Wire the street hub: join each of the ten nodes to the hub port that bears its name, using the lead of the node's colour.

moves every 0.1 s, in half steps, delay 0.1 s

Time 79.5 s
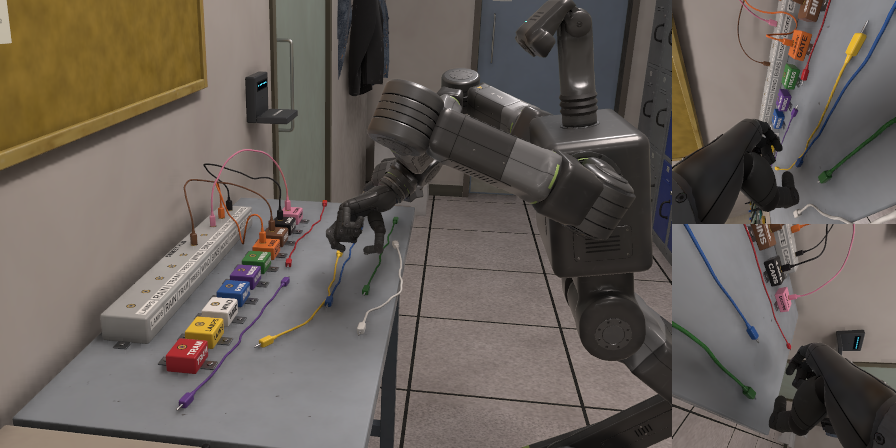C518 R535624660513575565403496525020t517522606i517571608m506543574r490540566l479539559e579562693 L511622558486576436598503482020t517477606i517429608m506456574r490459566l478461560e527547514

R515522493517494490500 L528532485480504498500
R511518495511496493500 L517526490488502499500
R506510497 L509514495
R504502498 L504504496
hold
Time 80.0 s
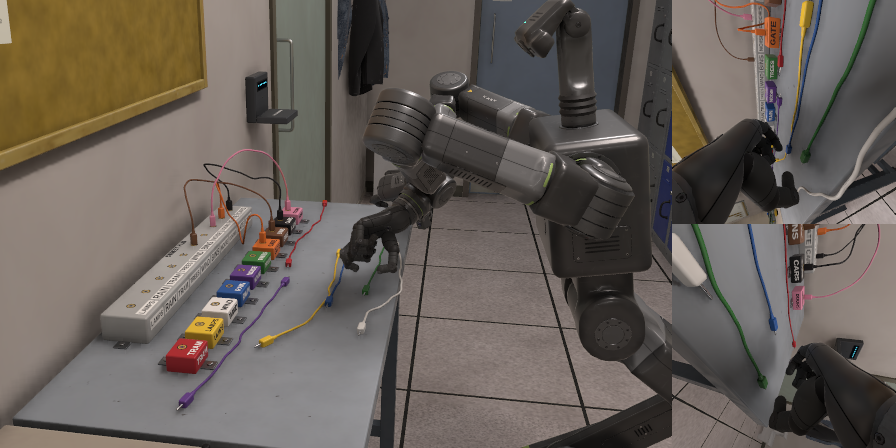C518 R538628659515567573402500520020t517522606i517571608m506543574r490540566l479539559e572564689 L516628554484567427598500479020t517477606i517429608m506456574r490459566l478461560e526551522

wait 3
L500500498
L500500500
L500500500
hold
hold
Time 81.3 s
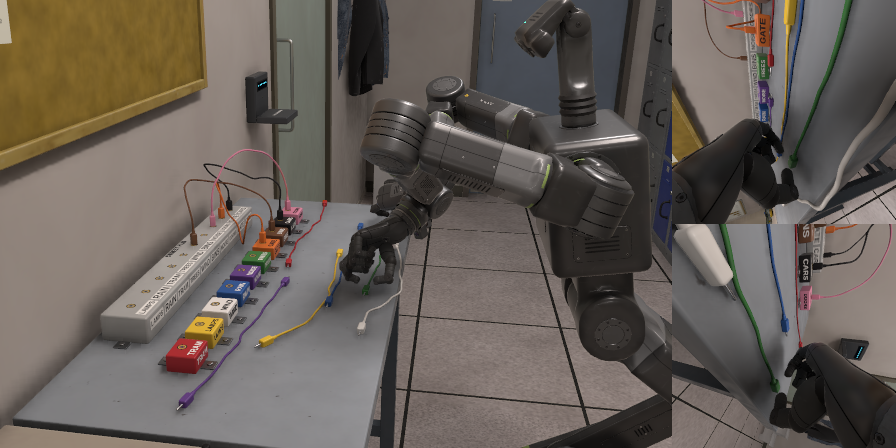C518 R537635659515567573402501520013t517527606i518567608m506543574r490540566l479539559e570567689 L515635554486567427598500480013t518473606i518434608m506456574r490459566l478461560e525556523

R502512498t500501500i500495500 L502512498t500498500i500505500
Rt500502500i500495500 Lt500497500i501505500
Rt500504500i501495500 Lt500497500i501505500
Rt500504500i501495500 Lt500496500i501506500
Rt500504500i501495500 Lt500496500i500505500
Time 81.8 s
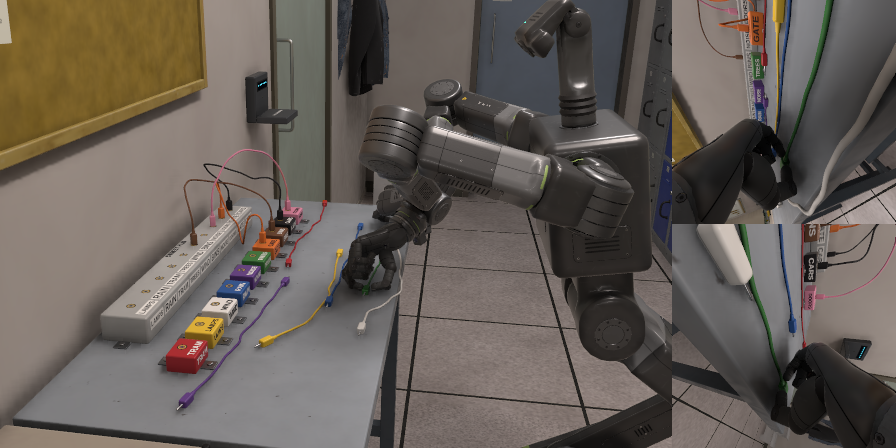C518 R537637659515567573402500520006t517530607i518559608m506543574r490540566l479539559e569569688 L515637554486567427598499481005t518469607i519442608m506456574r490459566l478461560e524558524

Rt500503500i500495500 Lt500498500i500501500
Rt500499499i500499499 Lt501494496i501507495m500500499r500500499l500499499
Rt501507496i501493495m500500498r500500499l500500499 Lt502486492i503514490m500500497r500500497l501500497
Rt502515491i503486490m500500497r500500497l501500497 Lt502480488i504520485l501499497
Rt503520489i504482488m500500497 Lm500500497r500500497
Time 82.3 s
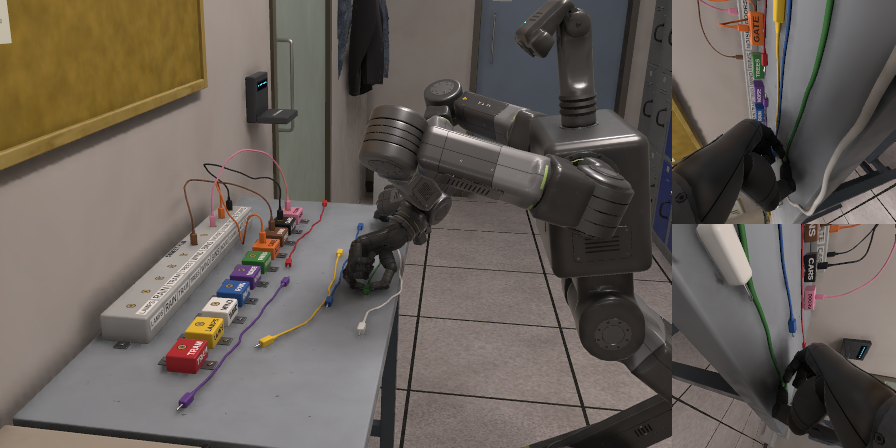C518 R537637659515567573402500520002t518533606i519556607m506543573r490540565l478539559e569569688 L515637554486567427598499481002t518467606i519443608m506456572r490459564l479461558e524558524

Ri504482487m500500497r500500497 Lt502479488i505521485m500500497r500500497l501499498
Rt502521488i504480486m500500497r500500497l501500498 Lm500500497l500500498
R500492498498502504500m500500497l500500498 L500490498504498502500m500500497r500500497l500500498e502488496
R500484498491504507500m500500497r500500497l500500498 L498472496512496503500e506478482
R497472494485510515500m500500497r500500497l500500498 L494452495522492504500t502479487m500500497r500499497l500499498e508466461
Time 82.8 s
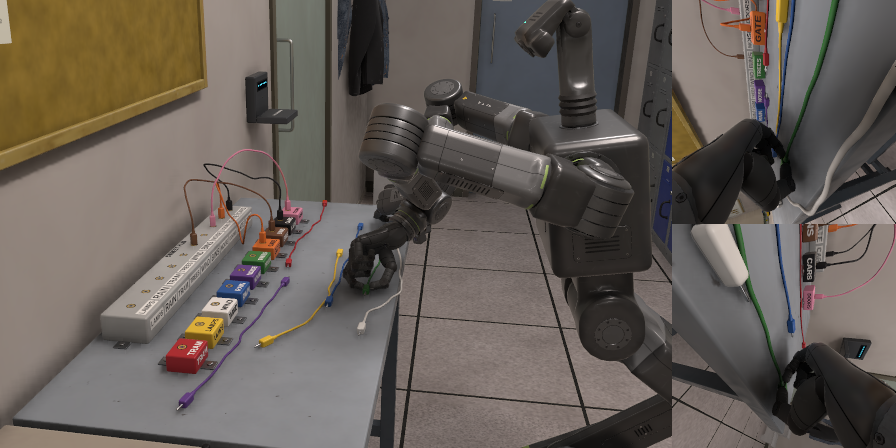C518 R537636659515568572402499521001t518534607i519556608m506544568r490540561l479539555e569569688 L515636554486568428598501482001t518466607i518444609m506456568r490460560l479460554e524558524

R491464489478514520500 L486438495530490505500
R482458480476516522500m500500497r500501498l500501498 L474430494533488507500m500500497r500499497l500499498e518448433
R472456473474516524500e508470499 L464430495535488507500e526442436
R463458464472518523500e495464487 L458436496535488507500e526452436
R458460458472518523500m500501498r500501499l500501499e487472485 L450444495535488507500i505521484m500499499r499499499l500499499
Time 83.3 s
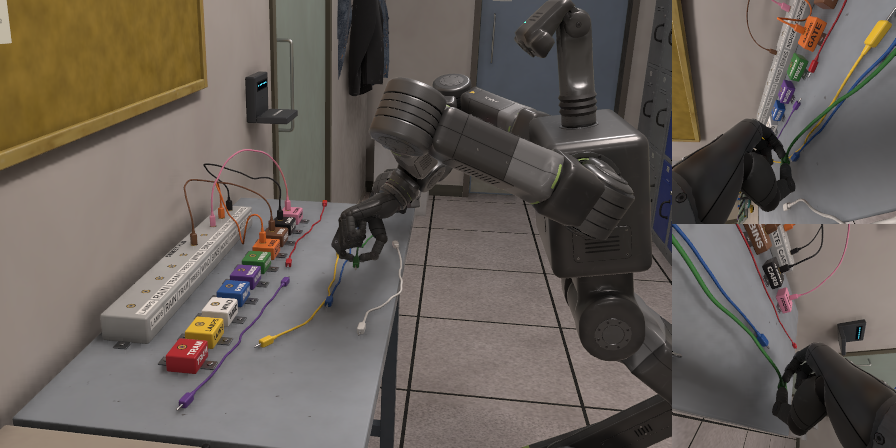C518 R531627654508585553408486536001t518534607i519556608m506544564r490541558l479540552e573563690 L508620555488586450599510494001t518466607i518444609m506456564r490458557l478459552e529544507

R450462451474516524500e478478478 L440448494535488507500
R445462447473516526500e473468469 L432450496535488507500
R441464442473516526500r499501499l500501499e469472465 L428456495535488507500e506518442
R440466438471516525500 L426462495535488507500
R436470436472516523500 L420470494535488507500
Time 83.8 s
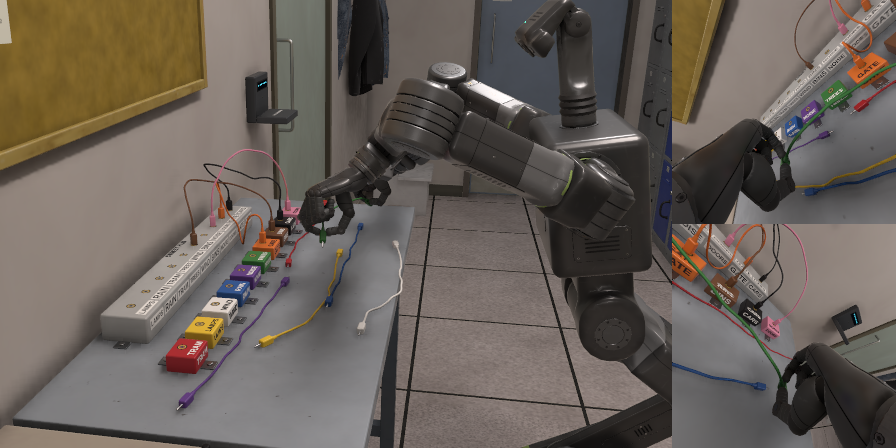C518 R518620641496594533417478552002t518534607i519556608m506545563r490542556l478542551e568558684 L492610555487596474599515507002t518466607i518444609m506455563r490458556l478458551e532544494

R432474433472518523500 L416472496533488509500
R428474431474518524500 L414476498535488509500
R428478431473516526500 L414480498535488509500
R426480429473516526500 L414484496535488507500e495526485
R428484429471516525500 L414488496535488507500e493526491
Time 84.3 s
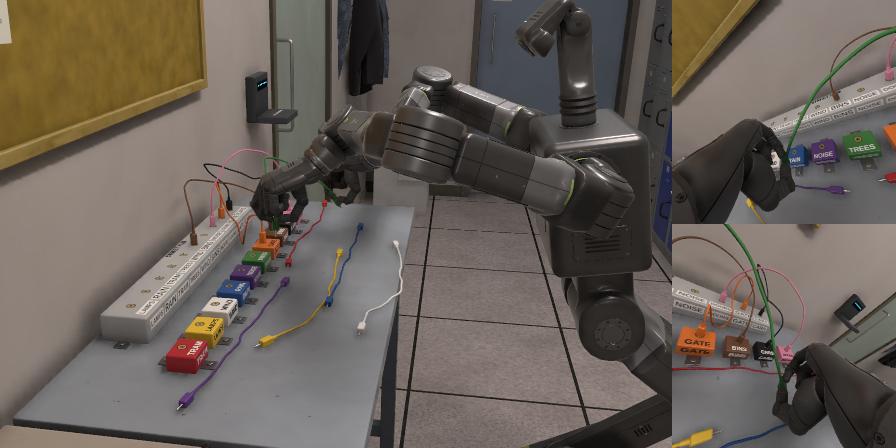C518 R497613621477597510433477570002t518534607i519556608m506545563r490542556l478542551e555559671 L468604556482598505596516524002t518466607i518444609m506455563r490458556l478458551e531552486

R430486429471516525500 L414494498535488509500
R430490431471516525500 L414498498535488509500
R432494431473516526500 L420504500535488509500e488538503
R434498435473518526500 L422506499535488509500e487536507
R438500438471516525500 L426512501535488507500e487538511
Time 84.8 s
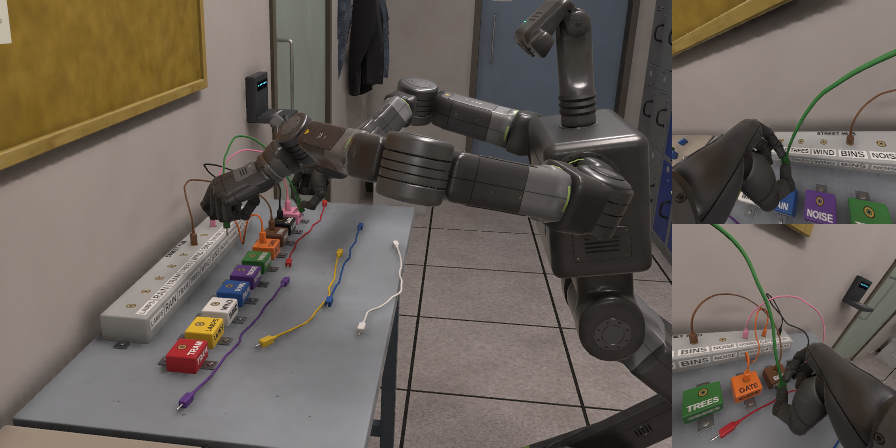C518 R480612605459591493447482583002t518534607i519556608m506545563r490542556l478542551e547563659 L448604556475592530592513537002t518466607i518444609m506455563r490458556l478458551e529559485

R443506444472516523500 L430514501535488507500e487536515
R449510447471516525500 L438518502535488509500
R454514451471518525500 L444522501535488509500
R458520456478514522500 L450530501529490507500
R458528460487508513500 L452538501518494504500
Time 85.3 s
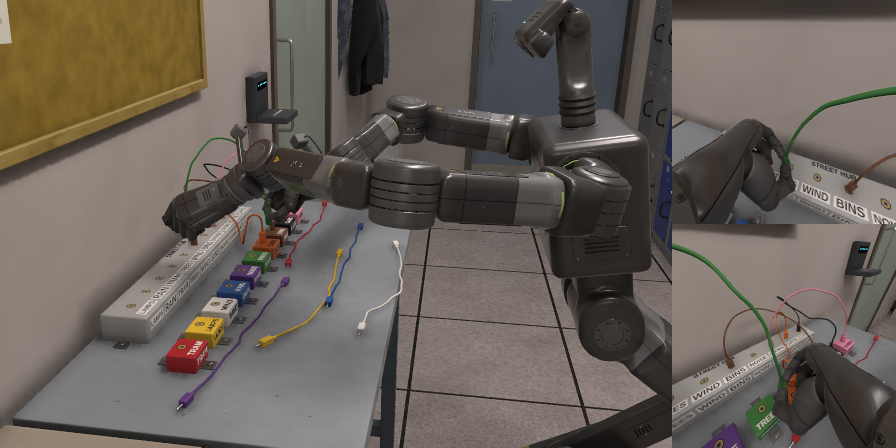C518 R464614590439577481463494593002t518534607i519556608m506545563r490542556l478542551e541571646 L430608557466578553587505549002t517466607i518444609m506455563r490458556l478458551e526569488

R465536467 L461542504508498503500
R480536480 L476540504
R493526491 L492528503
R500512500 L500512502
Ri505479484r500501500
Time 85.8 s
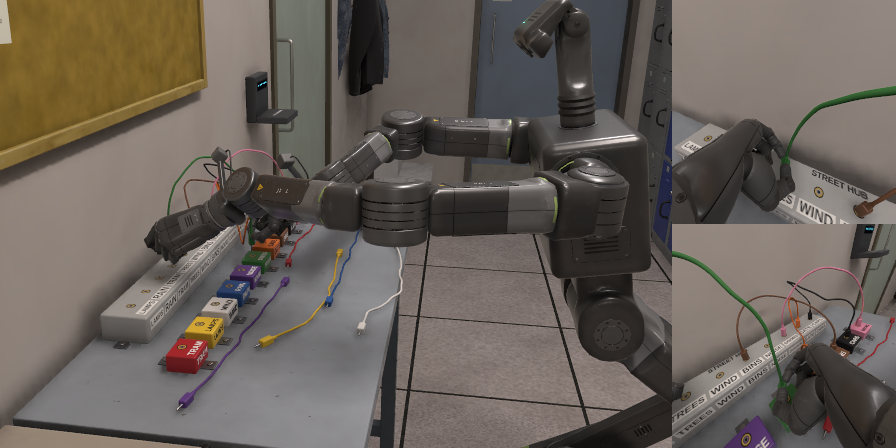C518 R457622584436574479465496594002t518534607i519556608m506545563r490542556l478542551e538578636 L422618557464574557586503551002t517466607i518444609m506455563r490458556l478458551e524577493

R504498502
hold
hold
hold
R504498504 L504496502t502480487i505522483r500499500
L504494504
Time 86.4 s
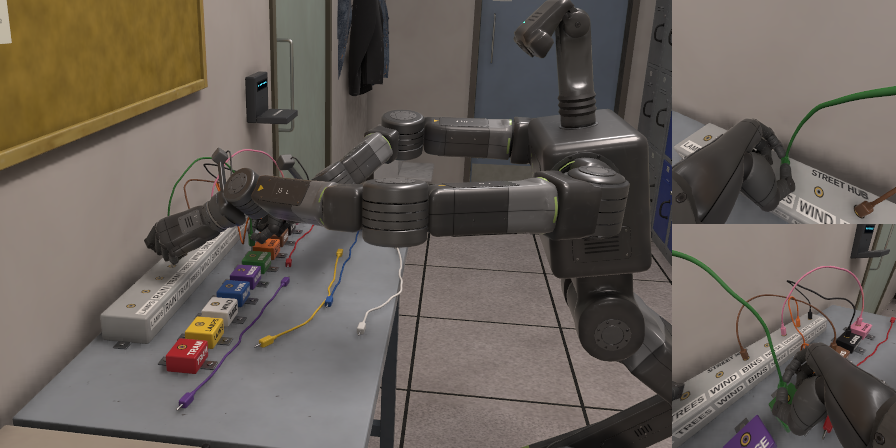C518 R458622584436574479465496594002t518534607i518556608m506545563r490543556l478542551e538578636 L423618557464574557586503551002t517466607i519444609m506455563r490458556l478458551e523577493

hold
R502496502
hold
hold
R502502504t502522485i506478482 L504504502t503478486i506523481
R501508506498500502500t502523485 L504510504t503477485i506524480
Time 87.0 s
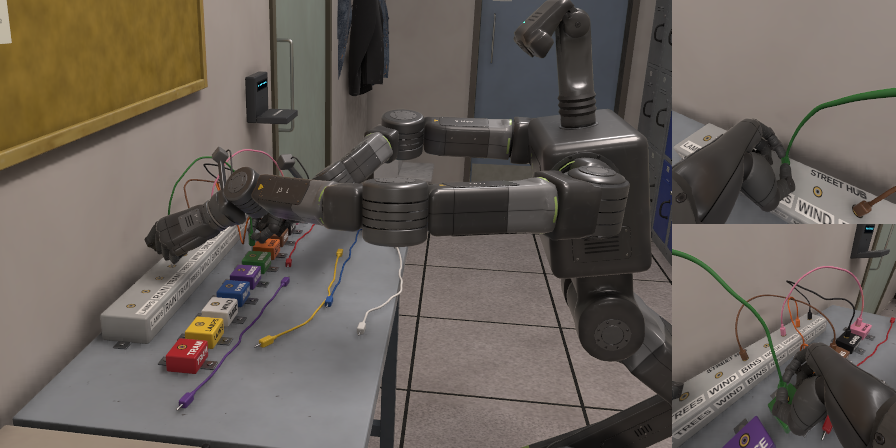C518 R458622585436574479465496594002t518534607i518556608m506545563r490543556l478542551e539578637 L423617558464574557586503551002t517466607i519444609m506455563r490457556l478458551e523577493

R504514504i506477482 L504516504
R504516502 L502516504
R502518500 L502518502e497506508
R500518500 L502518500
R500514502
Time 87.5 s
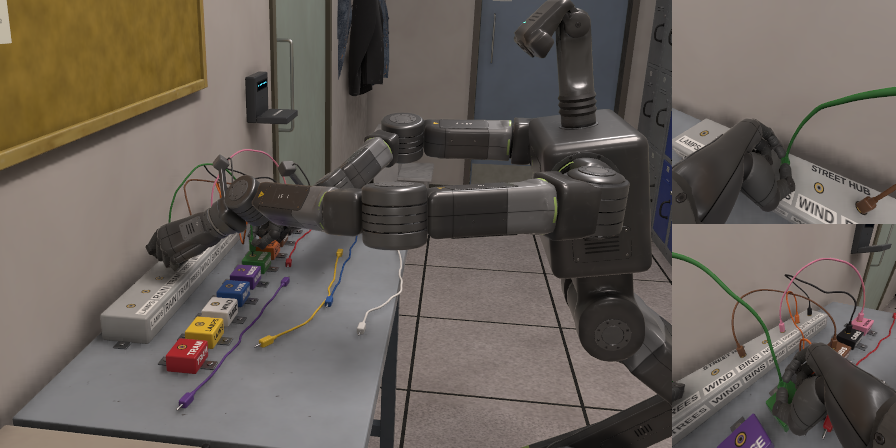C518 R458626585436573479465497594002t518534607i518556609m506545563r490543556l478542551e539580637 L423621558464574557586504551002t518466607i518444609m506455563r490457556l478458551e523579494

R500510502 L502510502
hold
hold
hold
R500504502t500513493i503487492 L502504502t501488493i503514491
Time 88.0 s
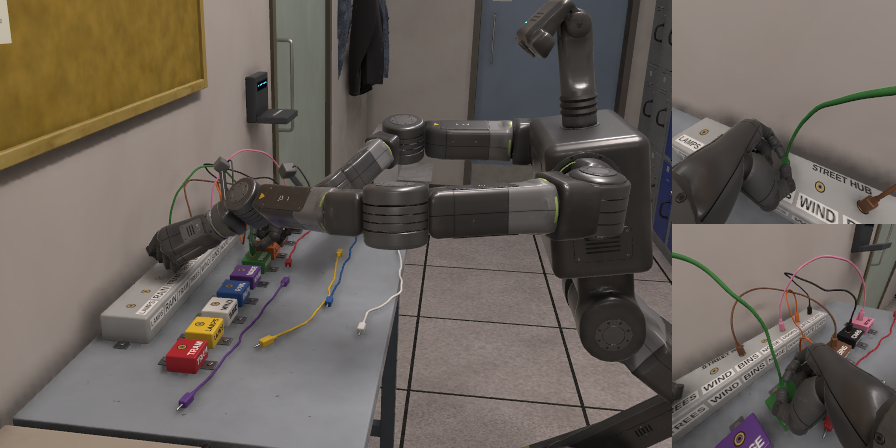C518 R458627585435573479465497594002t518534607i518556609m506545563r490543556l478542551e539581637 L423622558463574557586504551002t518466607i518444609m506455563r490457556l478458551e523579494

R500500500t499500500i500499500 L502500502t499500500i500501500
R500496500t500499500i500501500 L502496504500500498500t500501500i500499500
R500490500498500498500t500498500i500502500 L502490504t500502500i500498500
R498478500496500498500t500497500i500502500 L501480506502500496500t500503500i500498500
R496468498494500497500t500497500i500502499 L501472508503500494500t500504500i499498499
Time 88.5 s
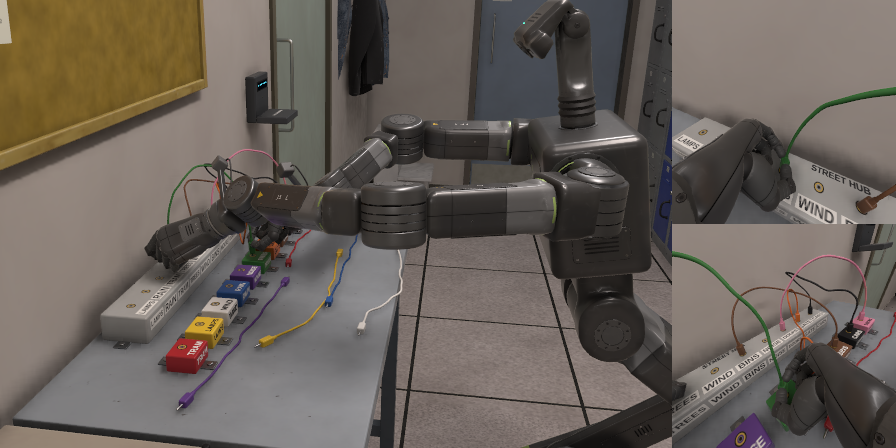C518 R457626585437574478465498594004t518532607i518558609m506545563r490543556l478542551e538581637 L422621558465574557586502551004t518468607i518442609m506455563r490457556l478458551e523579494

R500474498t500496499i499506499m500499504r500499502l500499503 L501476506t500504500i499494499m500501504r500502503l501502502
Rt499499499i499505499m500498507r500498506 Lt500501500i500495499m500500506r500503504l500501503
Rt499501500m500499509r500499505l501498506 Lt500498500i500497500m500500506r500502507l501502506
Rl500499504 Lm500500506l500501504
Ri500499500m500501504r500500502l500500503 Li500501500m500501505r500500504
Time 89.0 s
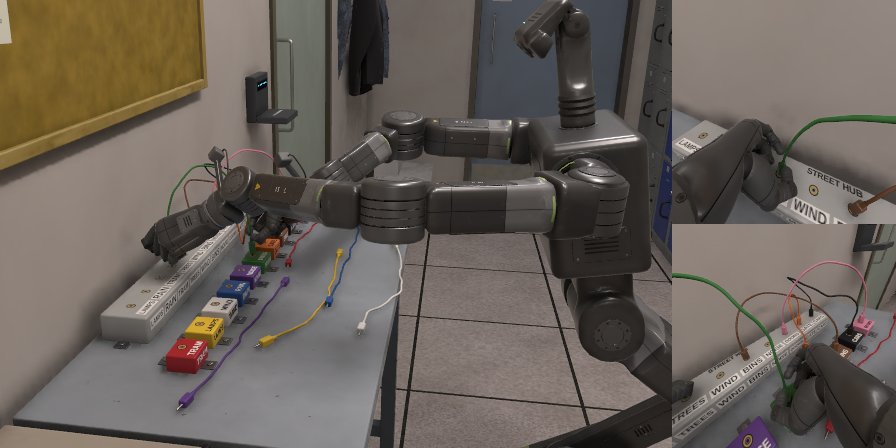C518 R457622584437574476465500594009t517530606i518564608m506543571r490541561l478540555e538579637 L422618559466574558586500551009t518470607i518436608m506456569r490460562l478460556e523577496

R502500502t500505500i501495500m500501503r500499505l501499504 Lt500495500i501506500m500501504r500500503l500501503
Rl501499503 Lm500500502
R504502502i500495500 L504500500i500505500l501500502
R504502502i500497500 L504502500i500503499
R502504502t500501500 L502506500t500499499
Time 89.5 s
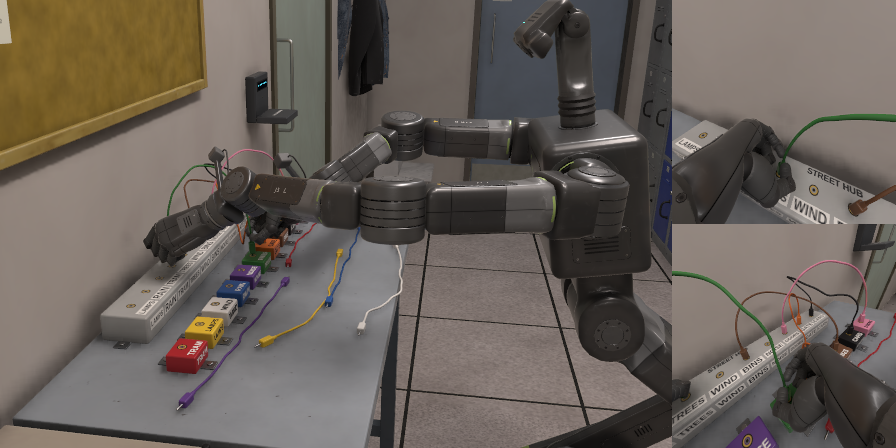C518 R457623584437574476465500594002t517535607i518559608m506544574r490540566l479539560e538579637 L422618559466574558586500551001t518465607i518442608m506457574r490460566l479461559e523577495

R500508502t500502500 L500508502t500498500
R500516502t500499499i500498499 L500516502t500501499i500502499
R500522502t501504497i501494497m500500498r500500498l500500498 L500526502t500498498i501505498m500500498r500500498l500500498
R500528502t500507496i502491495m500500497r500500497l501500497 L500536500t500495497i502508496m500500497r500500497
R498532502t500508497i502491496m500500497 L500540502i501507497m500500497l501500497
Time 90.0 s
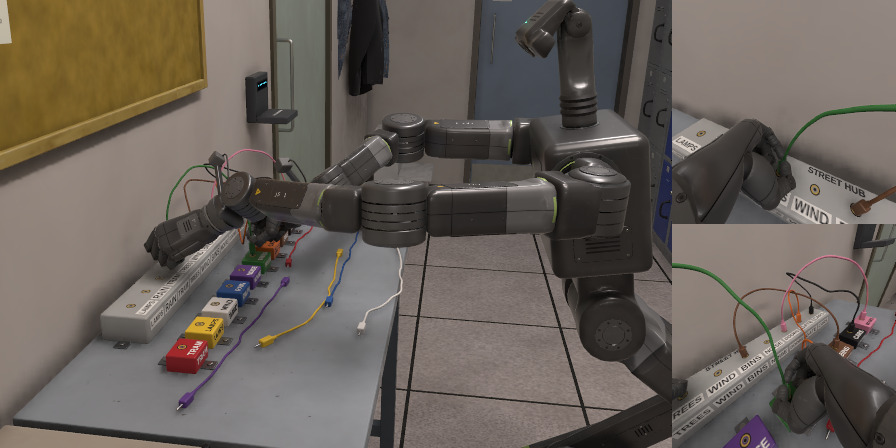C518 R457625585436574476465500594000t520536605i519555606m506544573r490540565l478539559e538580637 L422620559466574558586500550000t519464605i519445606m506456573r490460565l479461558e523579496

R498532502m500500497r500500497l501501497 L500540502m500500497r500500497
Rm500500497r500500497 Lm500500497r500500497l501499498
Rm500500497l500500498 Lm500500497l500500498
Rt497507497i499493498m500500497r500500497l500500498 Lm500500497r500500497l500500498
Ri499494498m500500497l500500498
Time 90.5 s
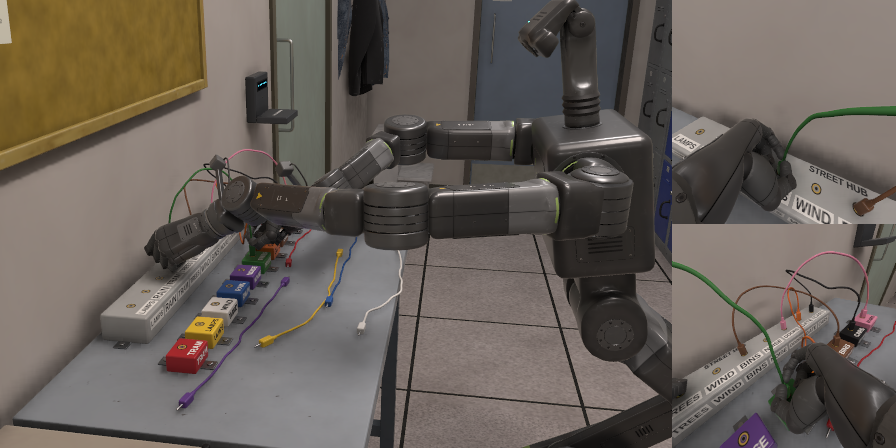C518 R457627584436573476465500594000t521536605i521554605m507544568r490540561l479540555e538582636 L422621559465573559586501550000t520464604i519446605m507456568r490460561l479460555e523580497

Rm500500497r500501497l500501498 Lm500500497r500499497l500499498
R498524502t498506498m500500497l500501498
R500520502t498507497m500500497r500501498 L500526502t498493498i501507498m500500497r500499498l500499498
R502512500m500501498r500501498l500501499 L502514502m500499498r500499498e500492502
R504502500t498508497i501494498l500501499 L504502502l500499499e500490498
R504494500r500501499 L504494502m500499499r500499499l500499499e500490498
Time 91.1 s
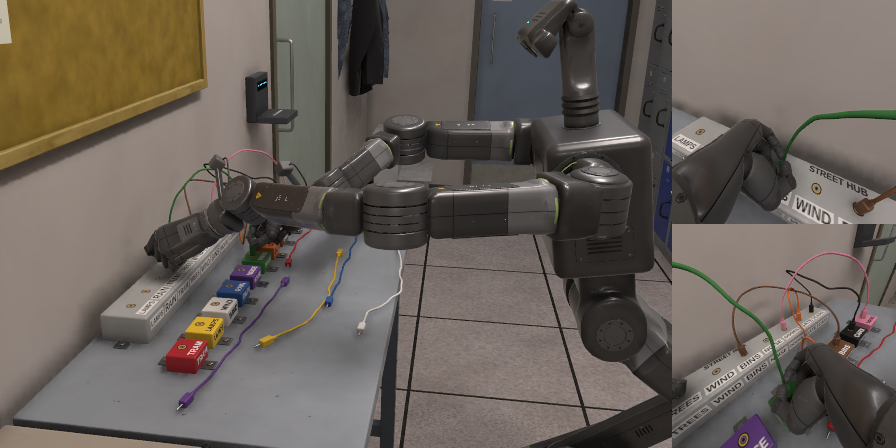C518 R457626585437574477465500594000t520536605i519554605m507545563r490541557l478541552e538581637 L422621559466574558586500550000t520464605i519446606m507456563r490459557l478459552e523579496

R502488500 L504490502t499492497i501508497r500498499
L504490502
Rt499507497i501494497r499501499 Lt500493497i501507497
Rt501508497i502493497 Lt500495498i501504498
Ri501492496 Lt501494498i501505497
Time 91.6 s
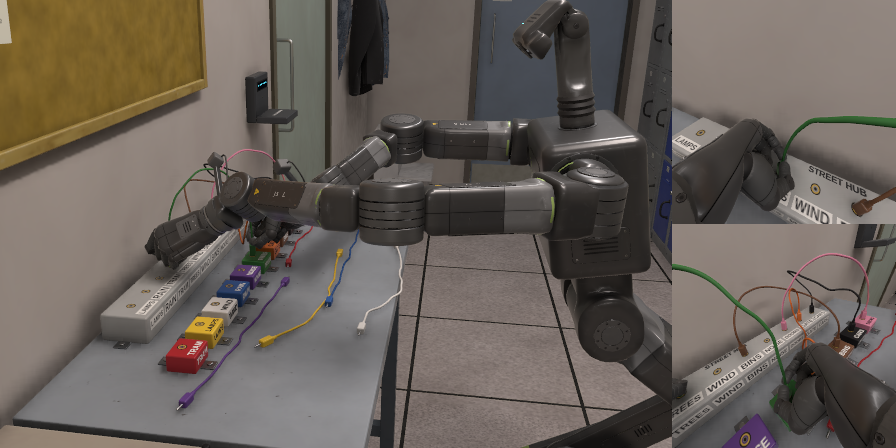C518 R456626584437574477465500594000t518537605i519554607m507545563r490542556l478542551e538580637 L422621559466574558586500551000t518464605i519447607m507455563r490457556l478458551e523578496

Rt501508496 Li501506497
R504498504t501504498i500498498m500500502r500500502l500499501 L504498500t501498499i501501498m500500502r499501502l500501501
R504502504t500494500i499509500m500498504r500499503l501497503 L504500500t500506501i499491500m500501507r499501504l500501503
R506502505t500488501i498517500m500499505r500498508l501498507 L504500498t500513501i498483500m500501509r500502507l501503506
R508498505t500489500i498517501m500499509r500499505l501499505 L506498497t499513501i497484501m500500506l501501505
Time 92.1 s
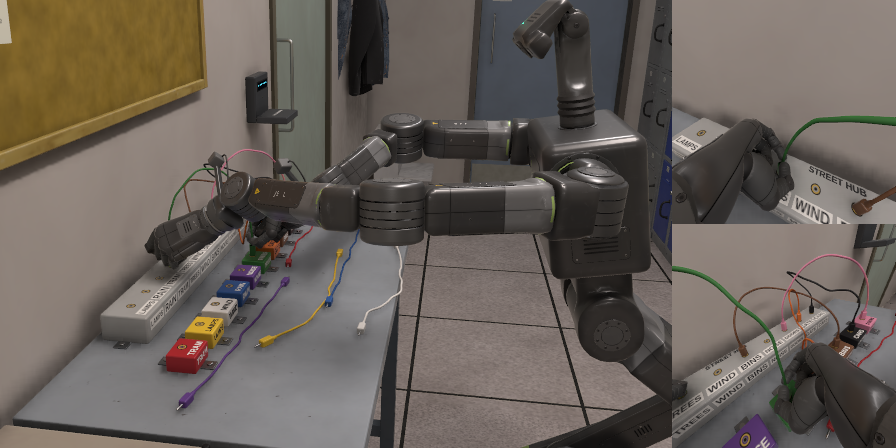C518 R457625584437574477465500594000t517536606i519555607m507544565r490542557l478540552e538580637 L422620559466574558586500551000t517465606i519445607m507456565r490458557l478459552e523578496

R524488506t500490502m500500506l500500503 L517488490m500500505
R539474512t500495500i500503500m500500505r500500502l500500502 L532476481r500500502l500500502
R551470517509494493500 L544470478492502497500t500501499r500500502
R553474517519488486500r500500502 L552474481482508496500r500500502l500500502
R552480521526482480500r500500502l501500501 L554478485476510494500
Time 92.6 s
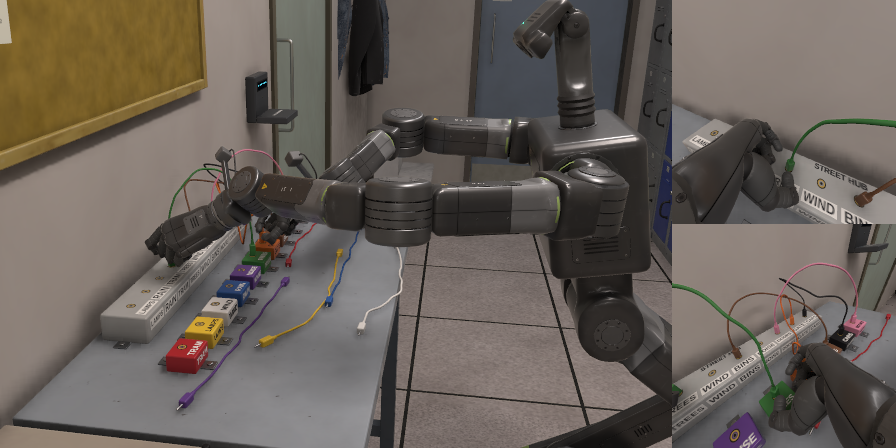C518 R463622587438575477464499593019t517523607i517571608m507543574r490541564l478539558e539577642 L427617555467575557586500550020t516477607i517429608m507456574r490459564l478461558e525575489

R552484523528482479500 L553484487475510492500r500501501e512468479
R552484527528482479500r500499501 L553486491475510492500r500501501l501500501e511466485
R553484529528482481500 L557484493474512494500
R553486535528480481500 L559486496474512494500
R552488541528480479500 L560488500474510494500
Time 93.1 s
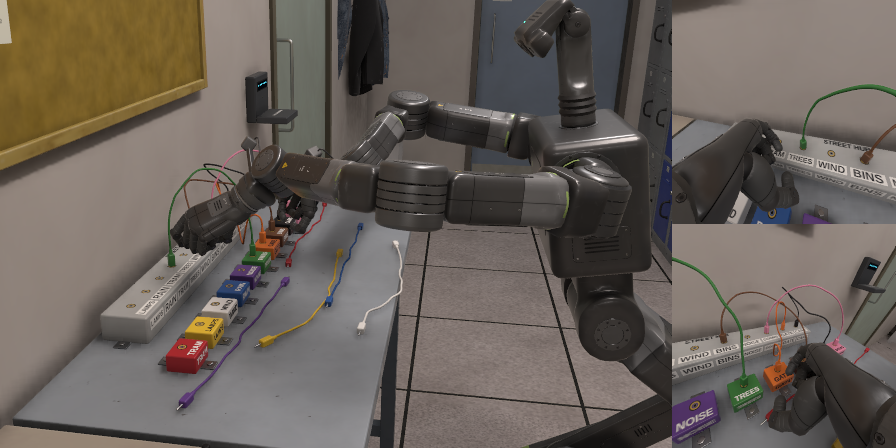C518 R477618593455589488448485584020t517523606i517571607m507543574r490540566l479539559e542568648 L441613551475587542591505542020t517477606i517429608m507456574r490460566l479461560e528567482

R550490549526482478500 L558488504475510492500
R549492557528482479500 L557490509475510492500
R544492564528482479500 L557492513475510492500e501470514
R540494570528482481500 L554494519474510494500
R535496580528482481500 L552496525474512494500
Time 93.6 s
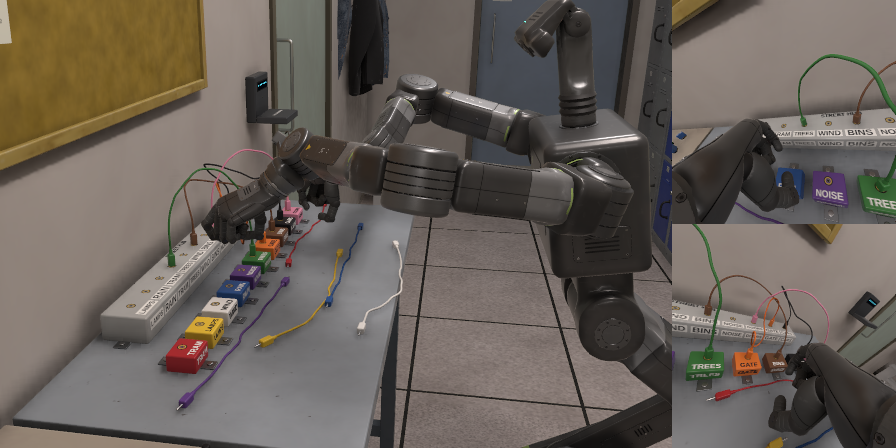C518 R491616608475597507430477568020t517523606i517571607m507543574r490540566l479539559e549560661 L457611551484596521595508531020t517478606i517429608m507456574r490460566l479461560e530559482

R530498585528482481500 L549500531474510494500
R525500595528482479500 L545500538474510494500
R521502600528482479500 L540502544475510492500
R514504608528482481500 L536506548475510492500
R508506609526482480500 L533508549476510494500e486484567
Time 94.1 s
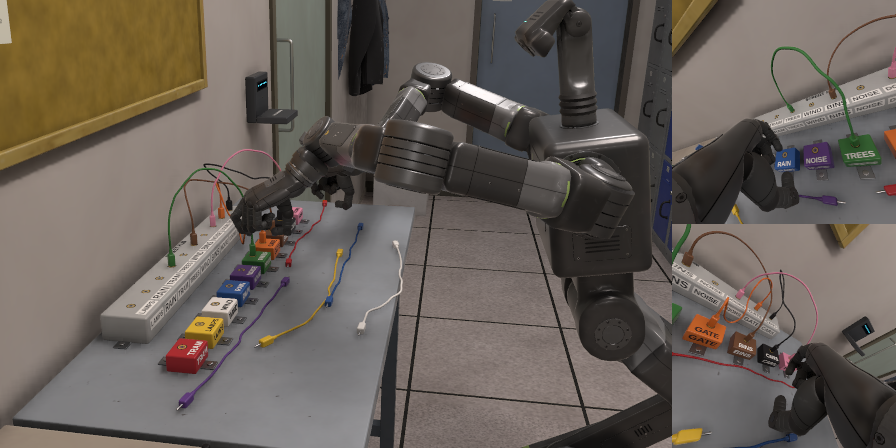C518 R498616632489595528416476549020t517523606i517571607m507543574r490540566l479539559e560556676 L468612559491600501598508520020t517477606i517429608m507456574r490460566l479461560e528555493

R504508609526482480500 L529510551476510494500e487488571
R500510608526482482500 L523510552476510494500e489492575
R496512608526482482500 L519512556478508494500e490496581
R494514608526484482500 L517516556478508494500e492504580
R490516608526484482500 L515518556478510494500e494510580
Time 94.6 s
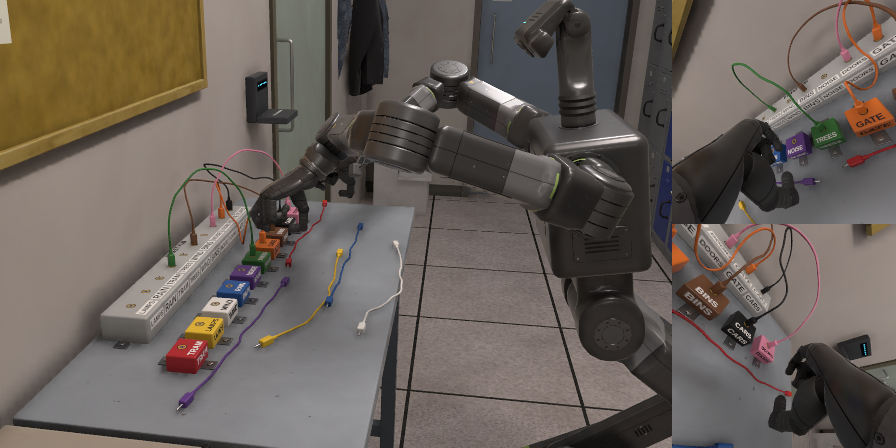C518 R498619658498589545407482532020t517523606i517571607m507543574r490540566l479539559e571557687 L474614571495598483599507512020t517477606i517429608m507456574r490460566l479461560e526552508

R488518605526482482500 L511520555478510494500e498512582
R485520599528482483500 L507522555476510494500e502518585
R485524591528482481500e515518515 L505526551476510494500
R487520571526482482500 L502522542478510496500
R491520549521486486500e505528511 L503524528480508496500e501540552
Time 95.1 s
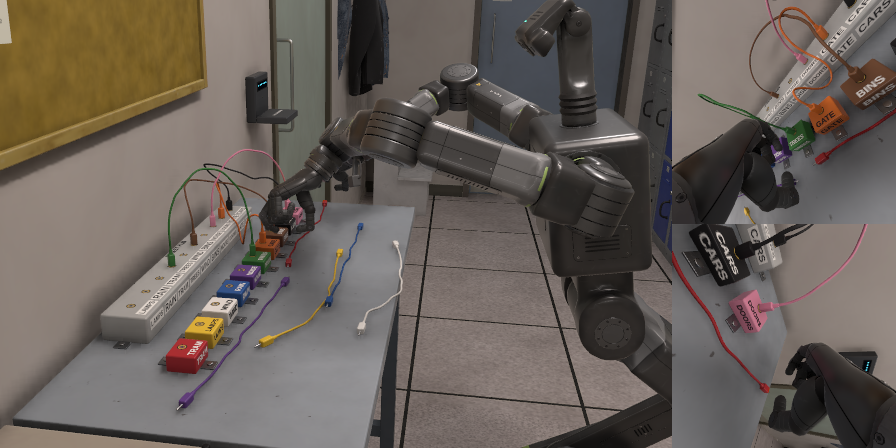C518 R495624685504576565401492515020t517523606i517571607m507543574r490540566l479539559e579560693 L476620585498593463600502502020t517478606i517429608m507456574r490460566l479461560e526556529

R493516531515490491500 L502518518486506497500e499540536
R498518520511494493500 L503518510492502497500e498538522
R499512508 L502512504
R500502500502498500500
hold
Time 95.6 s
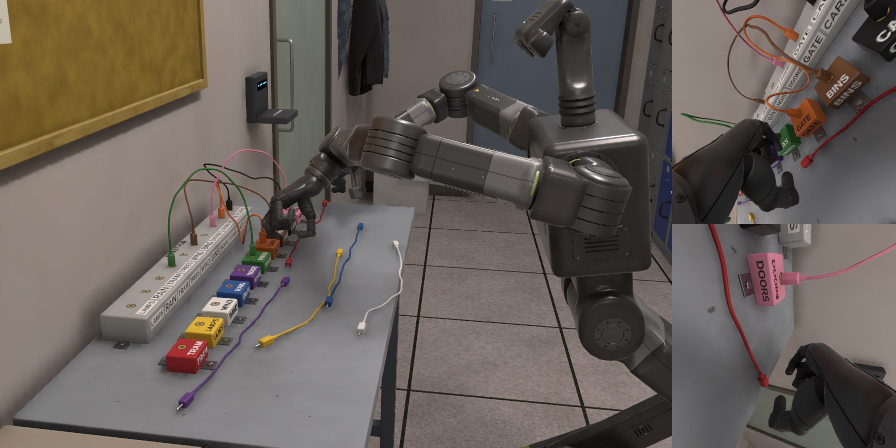C518 R494629694505567574400500506020t517523606i517571607m507543574r490540566l479539559e579564694 L477625590499588453600500498020t517477606i517429608m507456574r490460566l479461560e525564537

hold
hold
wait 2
R501496494 L501498494
hold
L501498494
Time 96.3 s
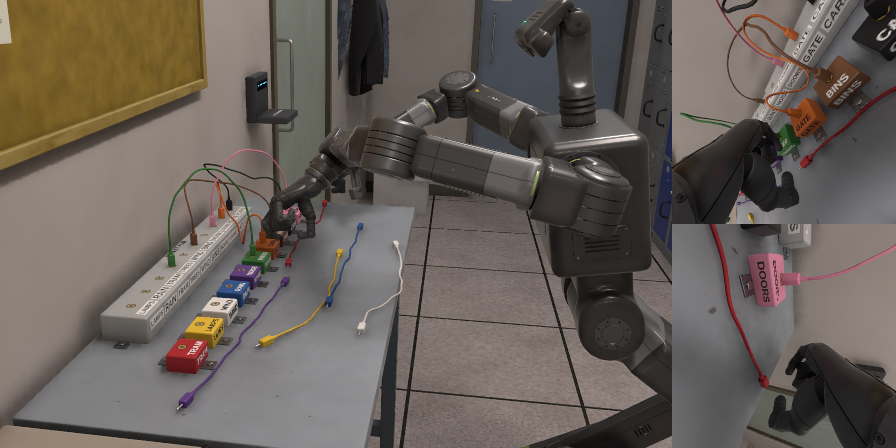C518 R493629694504567574400500506020t517523606i517571607m507543574r490540566l479539559e579564694 L476625589499588453600500498020t517477606i517429608m507456574r490460566l479461560e525564537

hold
hold
hold
R502514498t500504500i500496500
R502532496500498500500t500505500i500495500
R502538496i500495500
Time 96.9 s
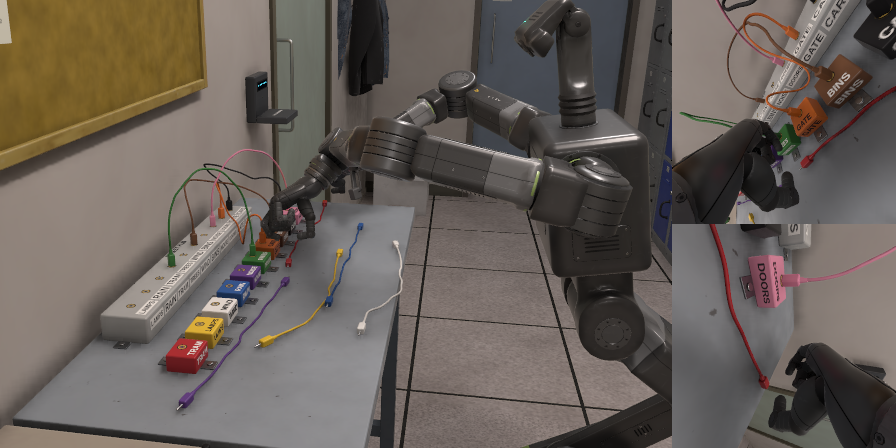C518 R493630694504567574400500506019t517523606i517570607m507543574r490540566l479539559e578564694 L476625589499588453600500498020t517477606i517429608m507456574r490460566l479461560e525564537

R502530498500498498500i500495500
R502518498t500502500i500495500
R502510498500498500500i500495500
R502502498t500503500i500495500
Rt500503500i500495500
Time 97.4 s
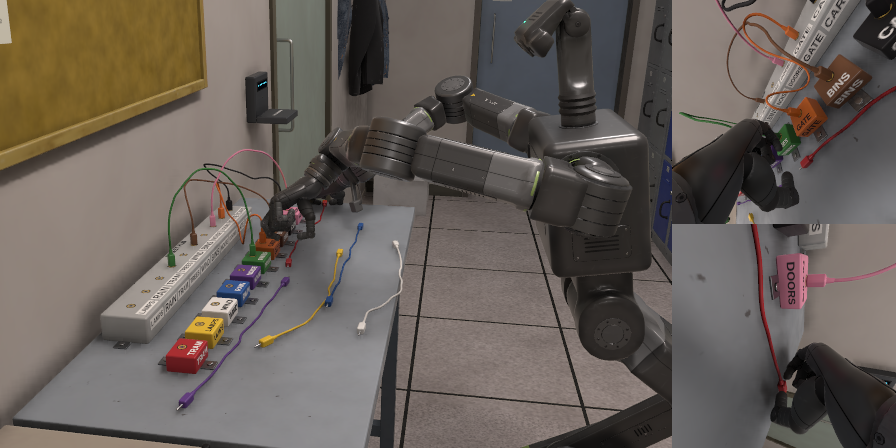C518 R493637693503567574400501504009t517529606i518562608m507543574r490540566l479539559e577567693 L476625589499588453600500498020t517477606i517429608m507456574r490460566l479461560e525564537

Rt500504500i500495500
Rt501504500i501495500
Rt501504500i501495500
Rt501503498i501496498
Rt501511493i502489492m500500497r500501498l500500498
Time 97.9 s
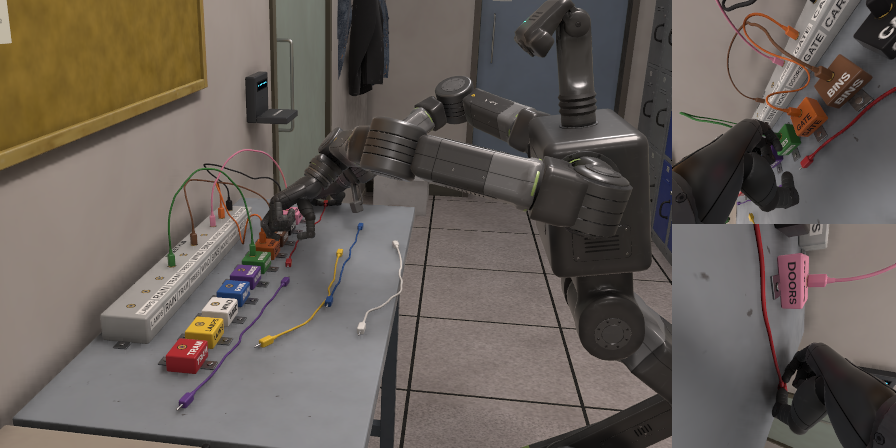C518 R494637693503567574400500504002t518533607i519556609m507543574r490540566l479539559e577567694 L476625589499588453600500498020t517477606i517429608m507456574r490460566l479461560e525564537

Rt502518489i504483487r500500497
Rt502519488i504481486m500500497l501500497
Rt502521487i505479485m500500497r500500497
Rm500500497r500500497l501501498
R504486498502504500500m500500497l500500498 L502498500496504502500
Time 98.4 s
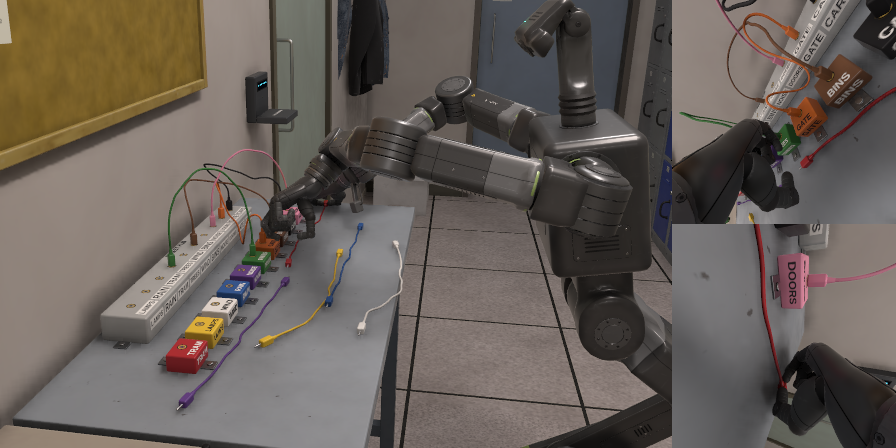C518 R494637694503567574400500504001t518534607i519556609m507543570r490540562l479539556e577568694 L476625589499588453600500498020t517477606i517429608m507456574r490460566l479461560e525564537

R510468499502510500500m500500497r500500497l500500498 L502498502492510501500e499512506
R528448497500518500500 L505498507486514503500e499524512
R557438497500524500500i505479484m500500497r500501497l500501498 L511498513480518504500e500532518
R581440496500526500500 L514500521477522506500e503530526
R595454497500526500500 L514500525477522506500e507524529
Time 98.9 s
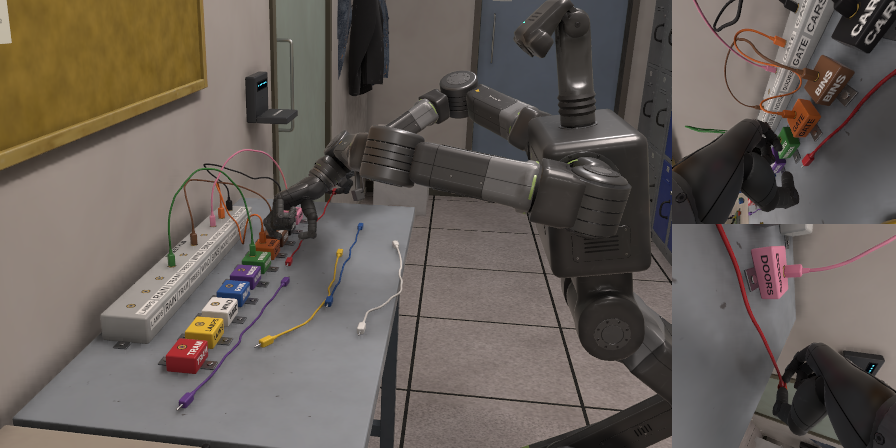C518 R504626693514567573402500519001t518534607i518556609m507544565r490541558l478540553e582563695 L477625592490581442599501485020t517477606i517429608m507456574r490460566l479461560e525569540

R601468498500526500500m500501498r500501498l500501499 L514502525480520504500e507526529
R605482498500528498500 L514504525480520504500e507528529
R597496497500526498500 L514508521480520504500e506532525
R581506498502524498500r500502499l500501499 L512508519482518504500e506530521
R560518498502518498500 L509510513486514503500e505530515
